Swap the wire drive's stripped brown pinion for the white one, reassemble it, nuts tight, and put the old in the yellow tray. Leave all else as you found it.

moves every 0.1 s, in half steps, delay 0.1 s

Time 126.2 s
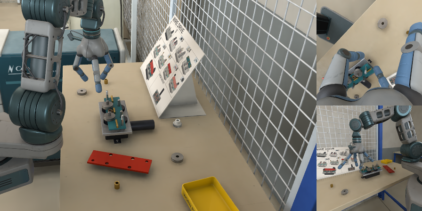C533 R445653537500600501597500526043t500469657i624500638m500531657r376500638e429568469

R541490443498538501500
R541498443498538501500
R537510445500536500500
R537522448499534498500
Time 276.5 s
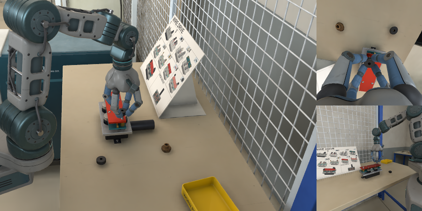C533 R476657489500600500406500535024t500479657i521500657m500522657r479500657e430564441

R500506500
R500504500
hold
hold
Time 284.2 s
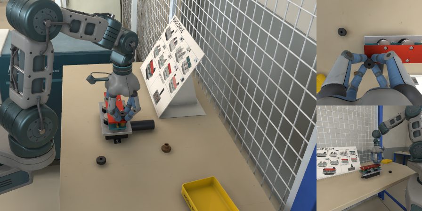C533 R475660489500600500563500578024t500479656i521500657m500521657r479500657e430564442

R501498502500606500500
R501498502500606500500e499500498
R501498502499608498500
R501498502499608498500
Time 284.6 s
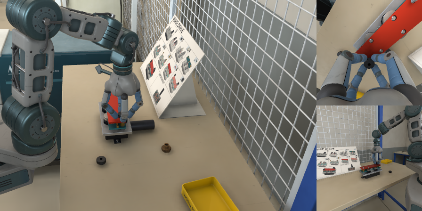C533 R475661489499600500598501521024t500479656i521500657m500521657r479500657e430564443

R501498502500608500500
R500498500502606499500
R500498500502606499500
R501498502500608500500
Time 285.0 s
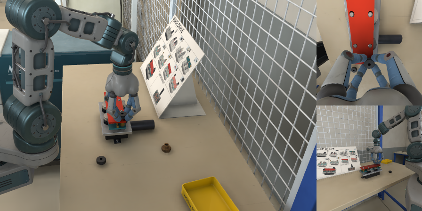C533 R475661489500600500579500438024t500479656i521500657m500521657r479500657e429564444

R501498502500608500500e501500502
R501498502500606500500
R500498500500606500500t500507497i486500494m500487494r513500494
R501498502500608500500t500500501i499500500m500500499r499500500
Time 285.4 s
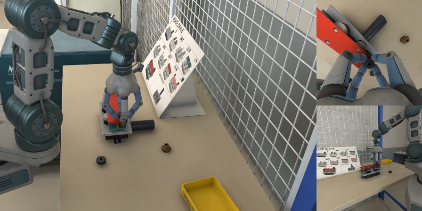C533 R475661490500600500512500401024t500479656i521500657m500521657r479500657e429563445

R500498500500584500500t500498500i502500500m500502500r498500500
R500498500500542500500t500496500i504500500m500503500r496500500
R500498500500488500500t500492500i509500499m500507500r492500500
R500500500500436500500t500492501i509500500m500508500r492500500
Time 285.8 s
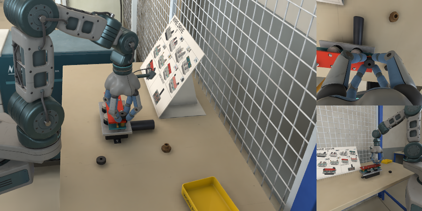C533 R475660490500600500457500410028t500477657i523500658m500524657r476500657e428563446

R500500500500404500500t500495501i506500500m500506500r494500500
R500500500500394500500i502500500r498500500
R499500498500392500500t500499500
R499500498500392500500
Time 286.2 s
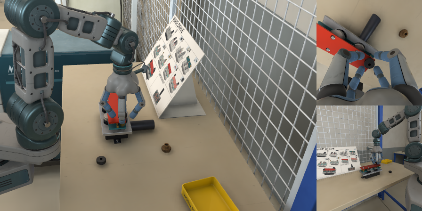C533 R476660490500600500513500401044t500469657i532500658m500532657r469500657e428563445

R502500499500394500500
R500500500500394500500
R500500500500392500500
R500500500500392500500
